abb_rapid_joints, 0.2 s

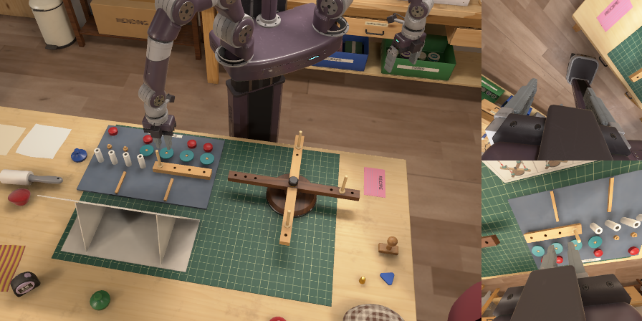R joints 70 17 53 89 1 21 -37, 176 -503 185, 0 1 -100, -57 -82 -1, 25. L joints 35 16 3 136 0 25 -35, 285 344 313, 0 0 -100, 0 -100 0, 94. Torso joints 938. Base. Camera 1167 -665 1311, -57 25 -78, 42 91 -1
T_ROB_R: MoveAbsJ [70.1,17.3,53.3,88.7,1.4,21.3,-36.6], vmax, fine, tool0;
T_ROB_R: g_MoveTo 25.1;
T_ROB_L: MoveAbsJ [34.8,16.1,3.5,136.0,0.1,24.5,-34.9], vmax, fine, tool0;
T_ROB_L: g_MoveTo 94.0;
Set_torso [938.2];
Set_base [0.0,0.0,0.0];

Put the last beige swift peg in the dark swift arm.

T_ROB_R: MoveAbsJ [75.7,20.9,52.9,85.7,-0.9,20.9,-40.0], vmax, fine, tool0;
T_ROB_L: MoveAbsJ [34.7,16.1,3.5,136.0,-0.1,24.5,-34.7], vmax, fine, tool0;
Set_base [0.2,0.2,0.0];
